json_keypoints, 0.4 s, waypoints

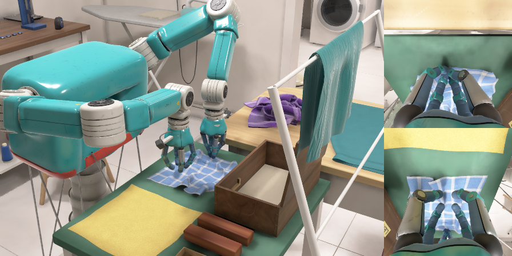R 375 9 62, -1 -1 -100, -69 72 0, 28, tips 0 -22 122, 19 0 123, 0 20 123, -18 0 123. L 383 194 17, 1 -3 -100, 72 69 -2, 0, tips 0 4 124, 8 0 124, 0 -5 127, -7 0 128. Base. Camera 1025 -934 737, -48 76 -44, 85 53 -1
{"right": {"points": [376.4, 11.0, 181.9, 392.0, -7.9, 62.1, 358.9, 26.6, 61.8], "thumb": [0.0, -21.5, 122.4], "index": [18.7, 0.0, 123.2], "middle": [0.0, 19.6, 123.3], "ring": [-18.4, 0.0, 123.3]}, "left": {"points": [382.4, 198.1, 137.3, 390.3, 201.1, 17.1, 375.9, 187.2, 17.5], "thumb": [0.0, 3.5, 123.6], "index": [8.3, 0.0, 123.8], "middle": [0.0, -5.2, 127.2], "ring": [-7.0, 0.0, 127.9]}, "base": [0.0, 0.0, 0.000]}

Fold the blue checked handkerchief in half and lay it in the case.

{"right": {"points": [377.4, 11.5, 181.0, 403.9, -18.2, 61.1, 349.3, 38.5, 60.9], "thumb": [0.0, -36.3, 122.3], "index": [36.0, 0.0, 123.1], "middle": [0.0, 36.5, 123.2], "ring": [-36.2, 0.0, 122.9]}, "left": {"points": [381.2, 185.9, 161.8, 413.0, 216.1, 41.4, 348.5, 153.4, 42.2], "thumb": [0.0, 41.8, 123.4], "index": [41.5, 0.0, 123.4], "middle": [0.0, -42.2, 123.3], "ring": [-41.7, 0.0, 123.7]}}
